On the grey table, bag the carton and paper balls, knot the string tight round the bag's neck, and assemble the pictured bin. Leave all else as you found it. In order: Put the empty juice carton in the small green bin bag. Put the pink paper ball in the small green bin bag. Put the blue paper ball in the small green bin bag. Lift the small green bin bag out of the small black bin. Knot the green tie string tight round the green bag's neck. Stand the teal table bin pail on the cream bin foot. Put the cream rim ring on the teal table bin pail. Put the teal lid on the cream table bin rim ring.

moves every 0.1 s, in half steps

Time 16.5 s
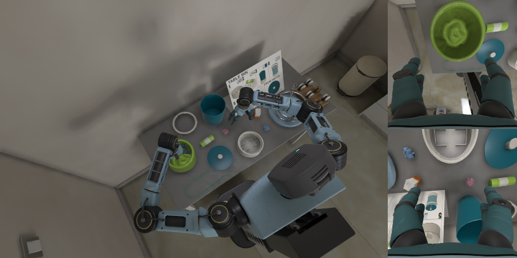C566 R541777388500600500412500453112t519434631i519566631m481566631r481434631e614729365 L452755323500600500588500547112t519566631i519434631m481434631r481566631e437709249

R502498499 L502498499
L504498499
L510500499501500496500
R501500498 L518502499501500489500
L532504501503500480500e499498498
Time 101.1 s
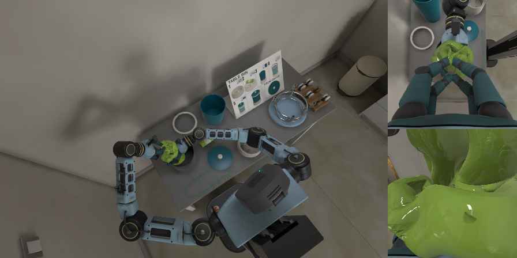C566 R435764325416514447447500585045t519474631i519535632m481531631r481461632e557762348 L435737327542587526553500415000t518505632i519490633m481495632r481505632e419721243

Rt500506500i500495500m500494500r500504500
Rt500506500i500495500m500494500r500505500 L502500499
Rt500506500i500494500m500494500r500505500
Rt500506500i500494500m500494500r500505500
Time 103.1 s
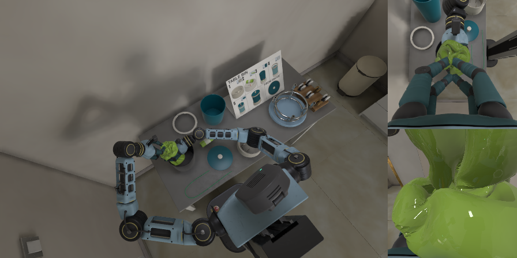C566 R435764325416514447447500585000t519497633i519509633m481503632r481489632e557762348 L435737327542587526553500415000t518505632i519490633m481495632r481505632e419721243

Ri500491498r500507499 Lt500498499i500512495m500507497r500493497
Rr500508499 Lt500520505i500483504m500479505r500521505
Rr500508499 Lt500544503i500460502m500457503r500543503
Ri500493497m500496498r500507498 Lt500554499i500452500m500442498r500558498
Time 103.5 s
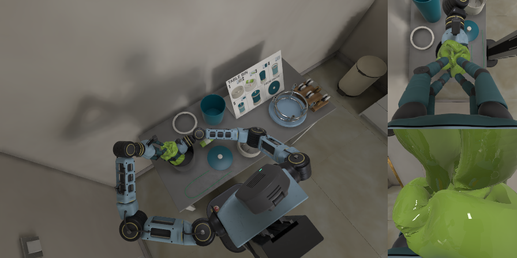C566 R435764325416514447447500585000t519496633i519508634m481505633r481492633e557762348 L435737327542587526553500415030t518524637i519478637m481479636r481521636e419721243

Rt500508497i500488495m500490496r500509496 Lt501536497i500463498m500457496r500543496
Rt500508496 Lt501522494i500473494m500474494r500526494
hold
Lm500495498r500505498
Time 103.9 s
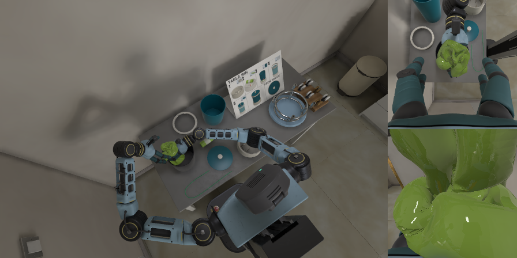C566 R435764325416514447447500585000t519496633i519508634m481504633r481492633e557762348 L435737327542587526553500415110t519564632i519438633m481436632r481564632e419721243

Rt500508496i500487494m500489495r500510495
Rt500513494i500479490m500482491r500517491
Rt500517491i500474485m500476486r500523487 L489496483t500487500i500511500m500512500r500488500e500492485
Rm500477486e499496502 L463494453
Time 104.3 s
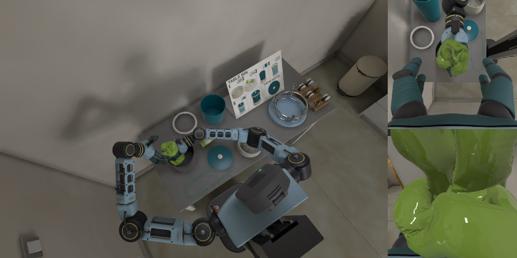C566 R435764325416514447447500585000t519497632i519507633m481503633r481493632e557762348 L434737326542587526553500415103t519558631i519439632m481440632r481560632e419720242

Rt500516491 L440492424t500488500i500511500m500511500r500489500
L427490409t500489499i500510499m500510499r500490499
R506482500 L429494408t500488494i500510500m500511499r500489499
R512454505 L440498409t500487488i500511496m500511494r500489494
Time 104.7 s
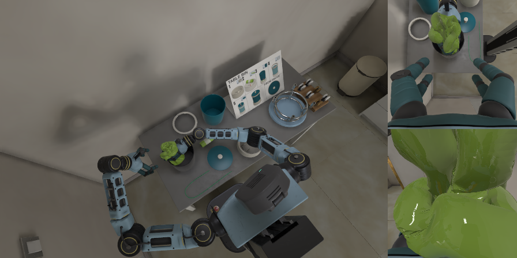C566 R435762325416515447447500585000t519497632i519507633m481503633r481493632e558762349 L421736310542586527553500415075t519543628i519452631m481453631r481547631e419720231

R519428509 L462510415t500483483i500511489m500513487r500487487
R524414512 L492524417495502506500t500486486i500515485m500516483r500484483
R527406513e515452535 L520538421494502508500t500490490i500515484m500514485r500486485
R532402516e517450535 L544550424493500511500t500492494i500512487m500510489r500490489
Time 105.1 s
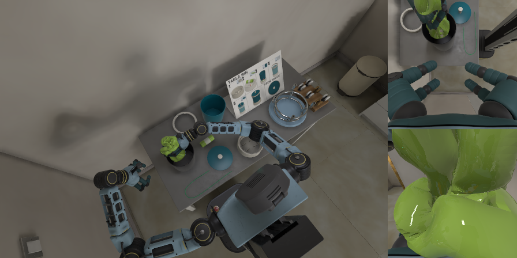C566 R438750327416515448447500585000t519497632i519507633m481503633r481493632e560755354 L419740298540588526553500415044t519527612i519467618m481469616r481531616e422721218

R539410520504498501500e520450534 L560558428493500511500t500491497i500509491m500508493r500492493
R549426523510492499500 L568564432493500511500t500491499i500508495m500508496r500492496
R558446529520486498500 L569564438493502511500t500495500i500509498m500509498r500491498
R570468532528480496500 L568564449492502509500t500498500i500501499m500500499r500500499
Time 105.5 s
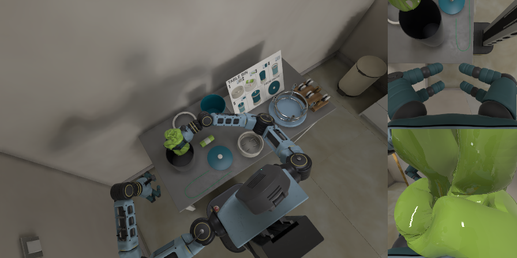C566 R445736331418518446444495583000t519497632i519507633m481503633r481493632e564747360 L429751286534591522553501415023t519517609i519478610m481479609r481521609e429721202

R575484534534478496500 L568562463493502511500t500496498i500504497m500503497r500497497
R579492535538476495500 L570562477491500511500t500499499i500502499m500502499r500498499
R580496537538474495500 L571560494491500513500t500497498i500507497m500507497r500493497
R580496537539474493500 L571560508491500513500t500496497i500509496m500509496r500491496
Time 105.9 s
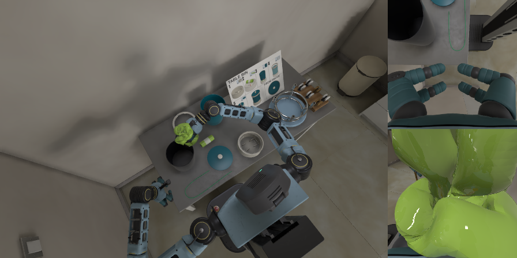C566 R460734338428534440432478570000t519497632i519507633m481503633r481493632e571743364 L442764281527595517553500415015t519515607i519483607m481483607r481517607e433721196

R580496537538474493500e534462517 L571558521491500513500t500501501i500502501m500502501r500498501
R581496534539474493500 L572558531491500513500t500500501i500500501m500500501r500500501
R581498534539474493500 L573558535491500513500t500503502i500498503m500497503r500503503
R581496534540474494500 L572558539492502515500t500502501
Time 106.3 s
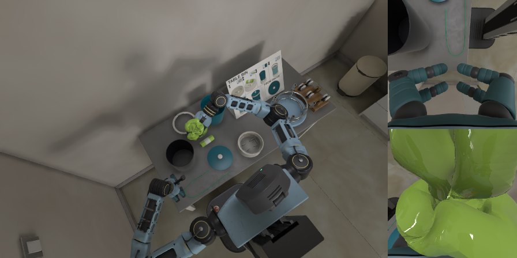C566 R474734344438551440422467553000t519497632i519507633m481503633r481493632e577736367 L454774287519598511553499415014t519515608i519485608m481485608r481515608e427723204

R579496535538474493500 L572558539492502515500
R579498535538474493500 L572558539492500515500m500500501r500500501
R579500535538474493500 L571558537494500514500e471534615
R579502533539476493500 L571558537494500514500e482538622
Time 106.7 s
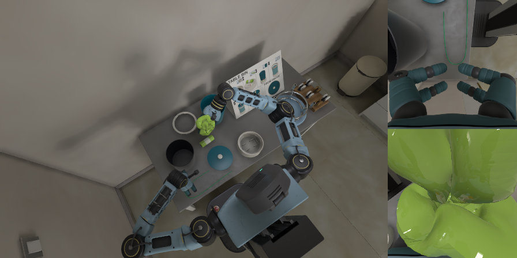C566 R488734351448566445414460532000t519497632i519507633m481503633r481493632e583732368 L466785294510599505552499415016t519516609i519484609m481484609r481516609e421729223

R579502533540474494500 L567556536494500514500
R579504533539474493500 L561554538493500512500
R579506533539474493500 L554552536495500510500
R576508532539474493500 L548550536
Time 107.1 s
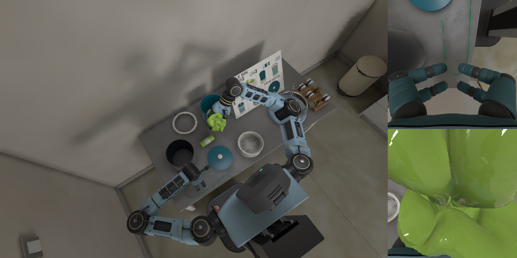C566 R501735357458579456410457509000t519497632i519507633m481503633r481493632e590728368 L476795301503600501552499415016t519516609i519484609m481484609r481516609e420736244

R576508532539474493500 L542548536
R576510530538474493500e541484496 L535546535501500502500
R574510530538476493500e548482494 L532544537
R574512530538476493500e550486494 L530544537501500502500
